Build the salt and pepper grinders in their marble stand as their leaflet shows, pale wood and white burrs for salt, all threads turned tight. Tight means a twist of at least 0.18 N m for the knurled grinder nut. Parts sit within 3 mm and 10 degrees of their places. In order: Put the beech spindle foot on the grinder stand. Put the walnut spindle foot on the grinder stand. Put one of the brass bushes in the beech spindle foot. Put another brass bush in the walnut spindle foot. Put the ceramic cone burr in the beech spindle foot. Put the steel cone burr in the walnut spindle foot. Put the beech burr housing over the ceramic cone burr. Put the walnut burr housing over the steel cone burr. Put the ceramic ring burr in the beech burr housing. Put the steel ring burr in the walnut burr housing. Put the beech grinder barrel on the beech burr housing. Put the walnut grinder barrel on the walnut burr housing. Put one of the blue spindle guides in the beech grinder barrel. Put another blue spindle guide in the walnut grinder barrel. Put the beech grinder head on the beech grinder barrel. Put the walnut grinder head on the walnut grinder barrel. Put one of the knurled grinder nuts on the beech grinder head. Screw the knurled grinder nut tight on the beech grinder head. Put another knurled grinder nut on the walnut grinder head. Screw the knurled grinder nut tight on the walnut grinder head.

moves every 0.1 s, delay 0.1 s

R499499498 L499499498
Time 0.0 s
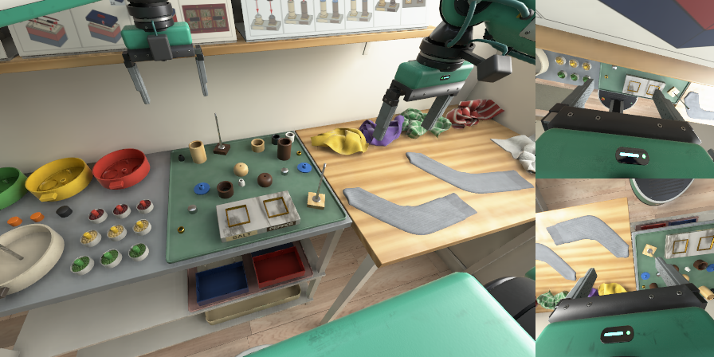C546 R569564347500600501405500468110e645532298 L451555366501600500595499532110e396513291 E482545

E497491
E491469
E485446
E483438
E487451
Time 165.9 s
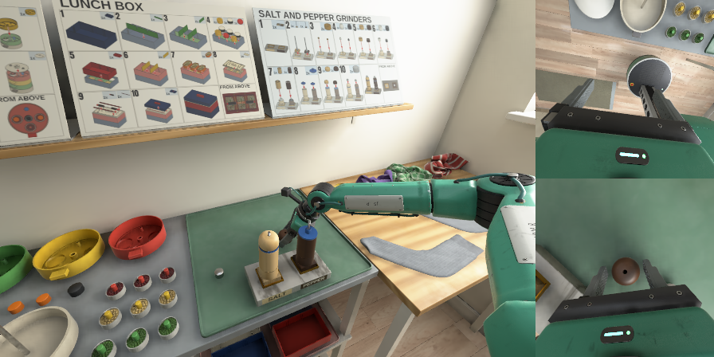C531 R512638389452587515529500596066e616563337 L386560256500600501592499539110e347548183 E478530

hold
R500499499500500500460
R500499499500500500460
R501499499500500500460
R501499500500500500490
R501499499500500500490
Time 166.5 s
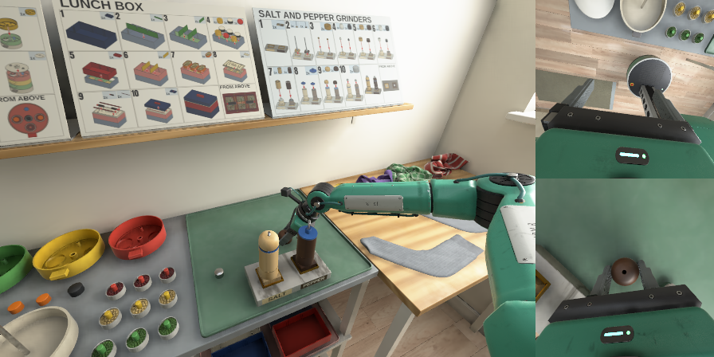C531 R512638389452587515529500596048e616563337 L386560256500600501592499539110e347548183 E478530

R500499499500500500490
hold
hold
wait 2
R500488499
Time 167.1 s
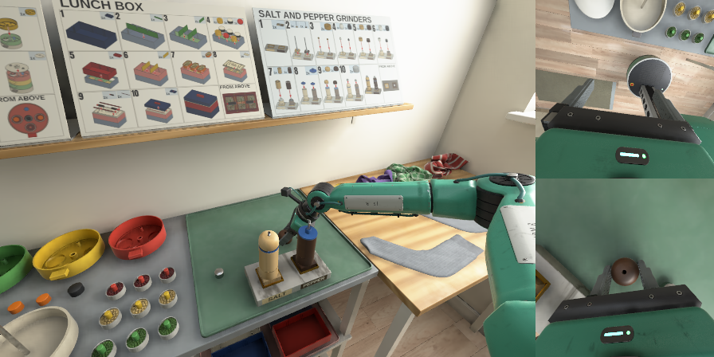C531 R512638389453587515529500596048e616563337 L386560256500600501592499539110e347548183 E478530

R500474499
R500455499e503484497
R500443499e504480496
R501435498500501500500e504478495
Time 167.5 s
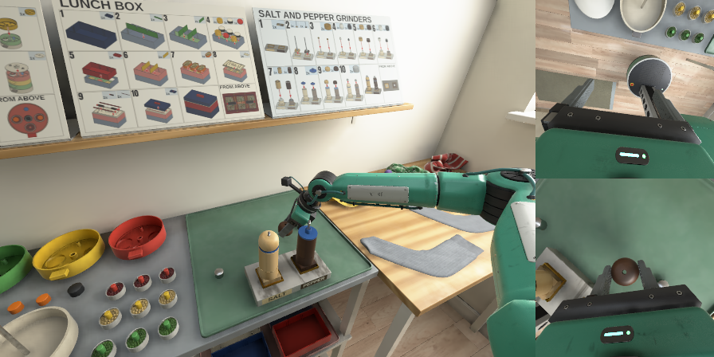C531 R512623389453587515529500596048e618558335 L386561256500600501592499539110e347548183 E478530

R502435496500504500500
R505441490500514500500
R508451483500526500500
R512461476500533500500
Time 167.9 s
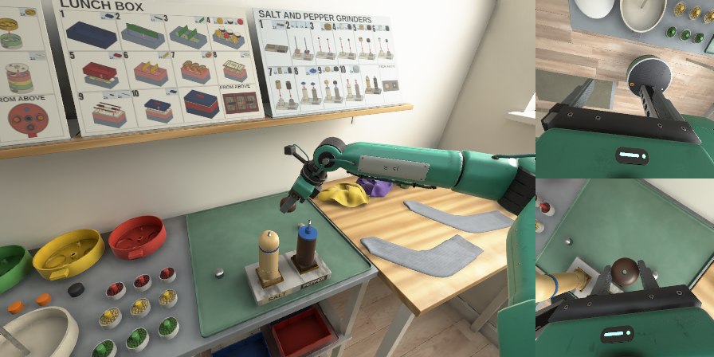C531 R513601386455587521542500591048e621552332 L386560256501600501592499539110e347548183 E478530

R515469469500536500500
R517477464500537500500e508488490
R518483462500536500500e504487493
R517489464500527500500e504492494
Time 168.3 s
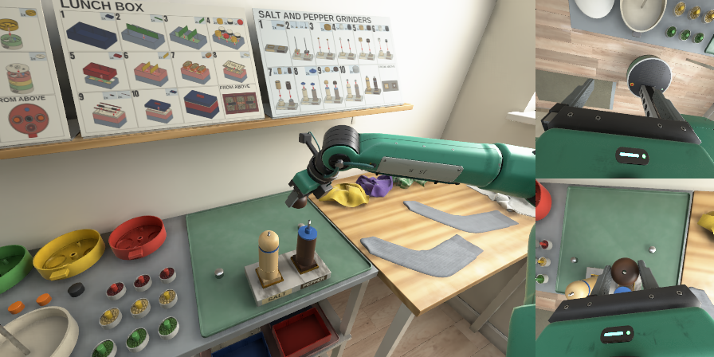C531 R520589374471586541581500558048e626547327 L386560256500600501592499539110e347548183 E478530

R515494467500517500500e506496493
R512500476499508500500
R508504484499503500500
R503506492
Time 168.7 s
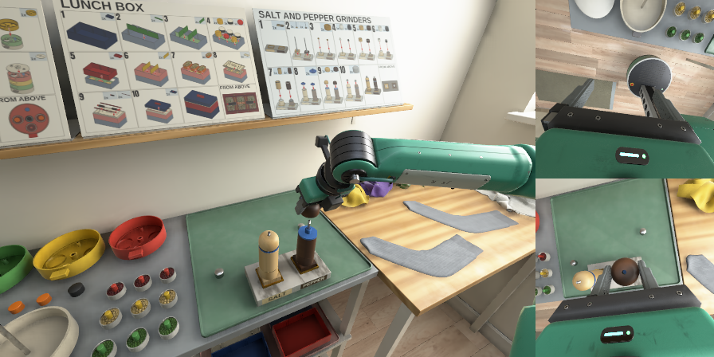C531 R526587362480586546592500539048e629545324 L386560256501600501592499539110e347548184 E478530

R501505496
R500503498
hold
hold
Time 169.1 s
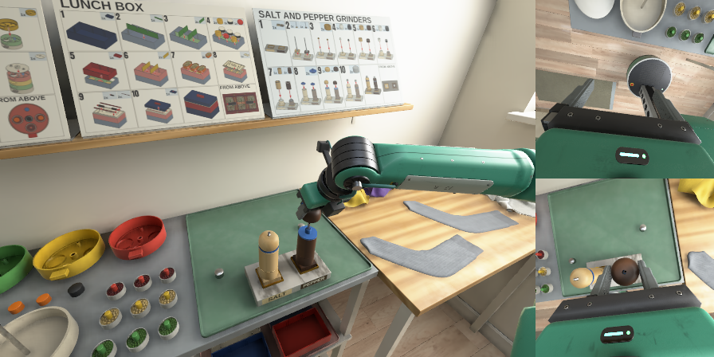C531 R526589361480586546592500539048e629546323 L386560256500600501592499539110e347548183 E478530

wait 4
R500501499
R500503498
R500505498
R500506499
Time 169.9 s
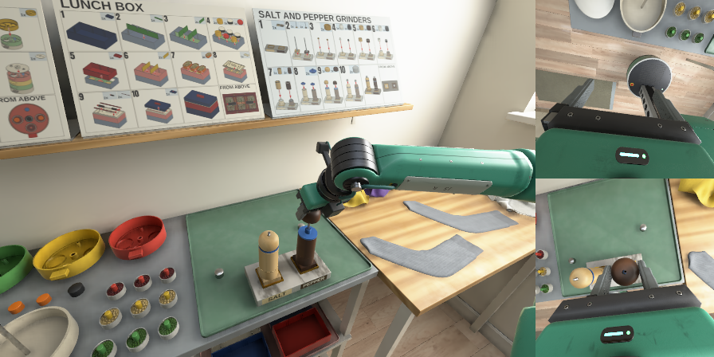C531 R526590361480586546592500539048e629546323 L386560256500600501592499539110e347548183 E478530

R500507499
R501508499
R501509499
R501510499
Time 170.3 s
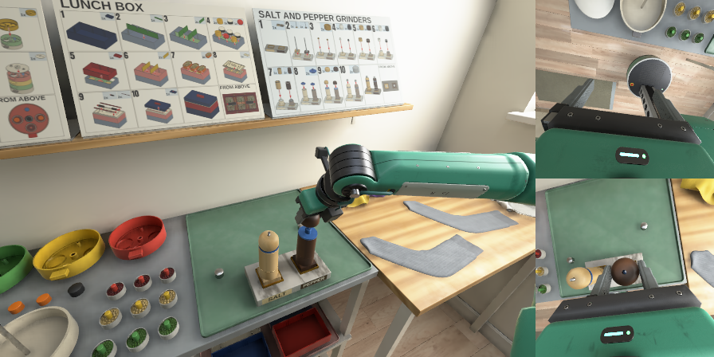C531 R525593361480586546592500539048e629547324 L386560256500600501592499539110e347548183 E478530

R501510499
R501509499
R500509499
R500510499
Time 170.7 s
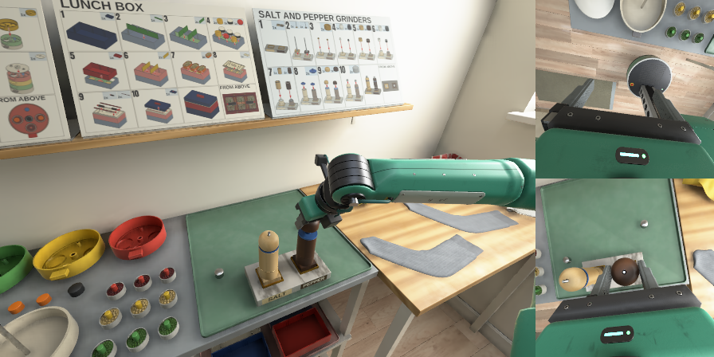C531 R526597361480586546592500539048e629549324 L386560256500600501592499539110e347548183 E478530

R500509499
R501508499
R501505499
hold
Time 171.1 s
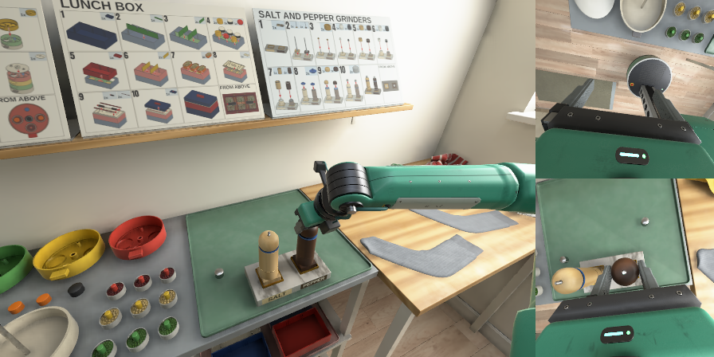C531 R525601361480586546592500539048e629550324 L386560256500600501592499539110e347548183 E478530

hold
hold
R500501499499500499517
hold
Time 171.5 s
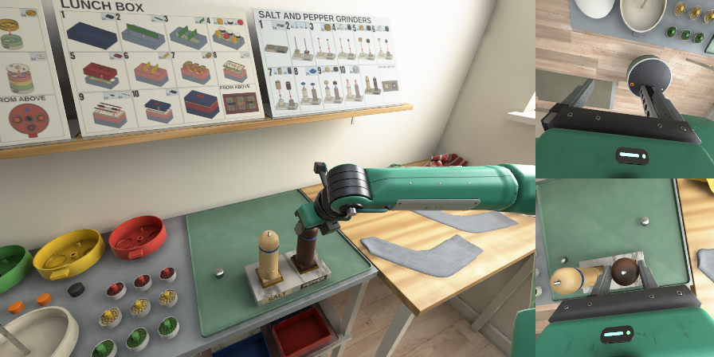C531 R526602361480586546592500539050e629550325 L386561256500600501592499539110e347548184 E478530

R501500499500500500500
R501499499e501496499
hold
hold
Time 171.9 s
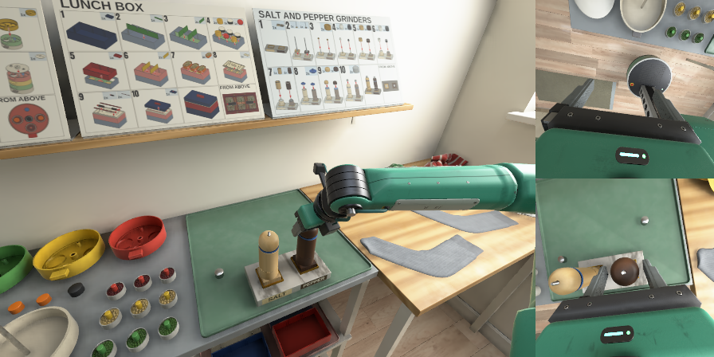C531 R525602361481587546592500539065e629550325 L386561256500600501592499539110e347548183 E478530

hold
hold
R501488499
R499476498
R491467498
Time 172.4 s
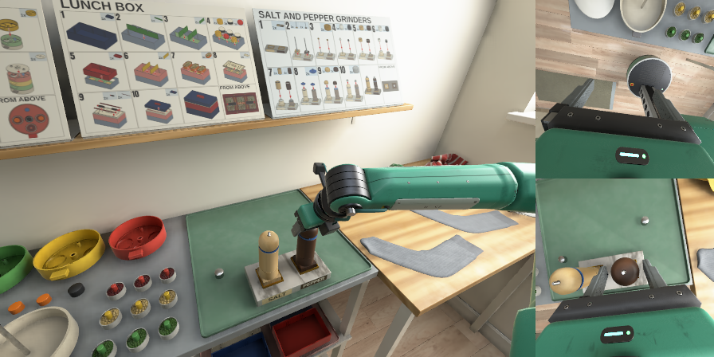C531 R526601360481587546592500539065e629549324 L386561256500600501592499539110e347548183 E478530

R480466497499497500500
R463476496497485498500
R450490495494472496500e464481525
R447501495491461493500e461486527
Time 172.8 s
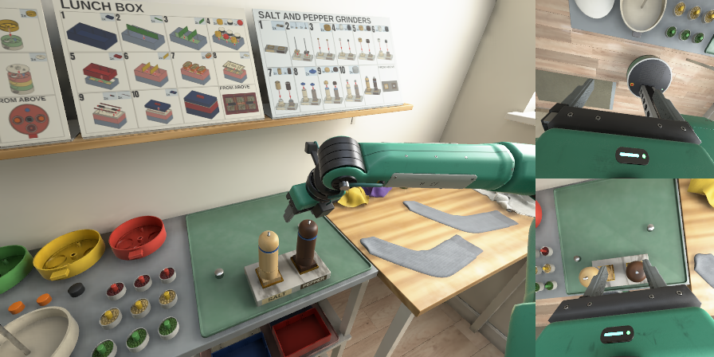C531 R517589360478588543589500546065e622543329 L386561256500600501592499539110e346548184 E478530

R451506494491454491500e458492527
R454509494492450489500e453498529
R454509494494449489500e444497529
R453509494496449487500
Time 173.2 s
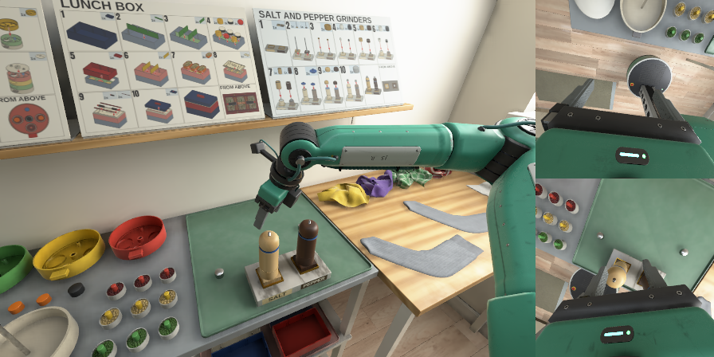C531 R496591357472595515545499589065e605538340 L386561256500600501592499539110e347548183 E478530

R454509494499449487500
R456514494501450487500
R459522495503451487500
R465537496505459490500e440512511
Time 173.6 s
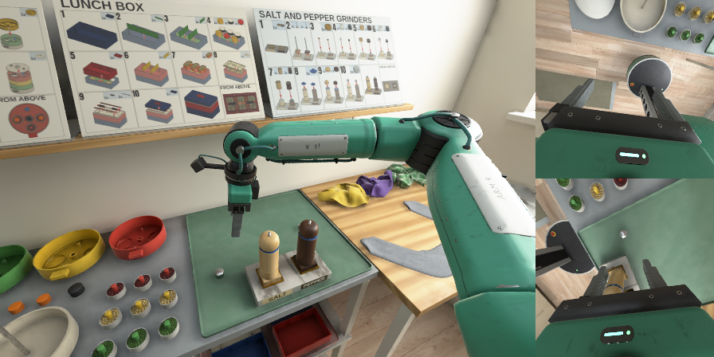C531 R475597354491599496465500594065e570539351 L387561256500600501592499539110e347548183 E478530

R473552496505469493500e454519508
R486560497503483497500e472525506
R497560499
R503549500
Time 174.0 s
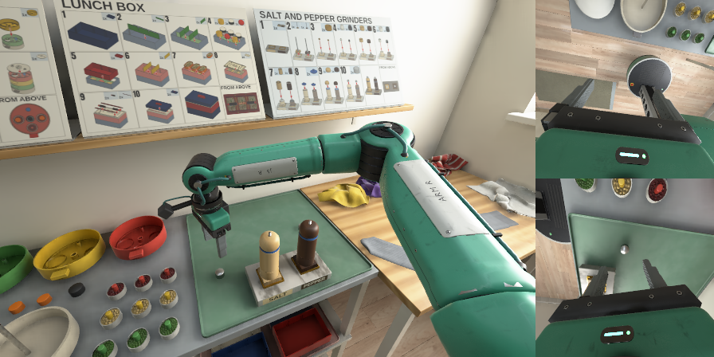C531 R465615353501600499433501574065e558545354 L387561256501600501592499539110e347548183 E478530

R503537500
R501522499
R501513499
R501505499
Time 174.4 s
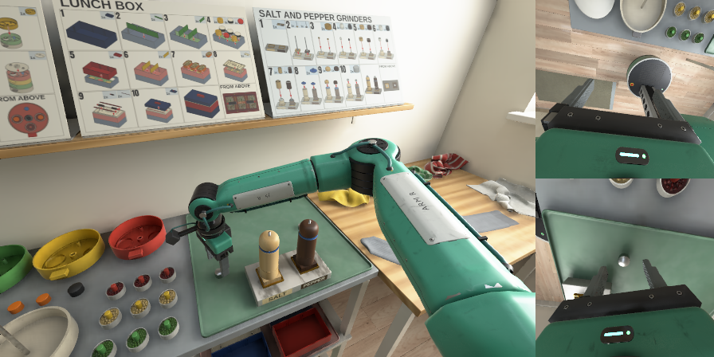C531 R465631353500600500433500574065e556553355 L387560256500600501592499539110e347548183 E478530

hold
hold
hold
hold
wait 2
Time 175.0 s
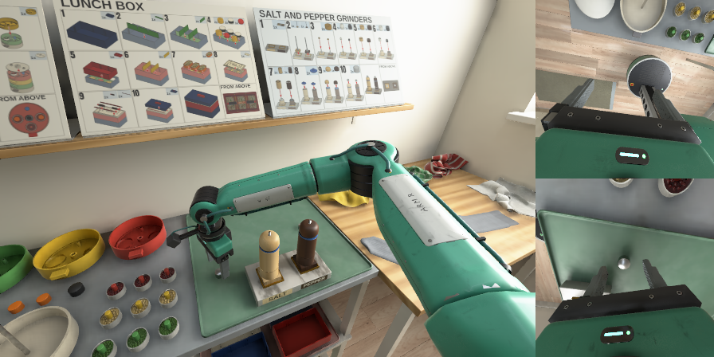C531 R465633353500600500433500575065e556554355 L387560256501600501592499539110e347548183 E478530

R502499500
hold
R502499500
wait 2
R501507498500500500477
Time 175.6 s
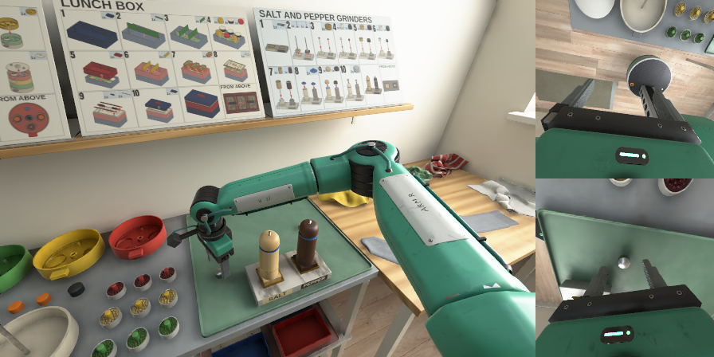C531 R465633353500600500433500575065e556554355 L387560256501600501592499539110e347548183 E478530

R501515498
R501517498
R501514499
R501508499
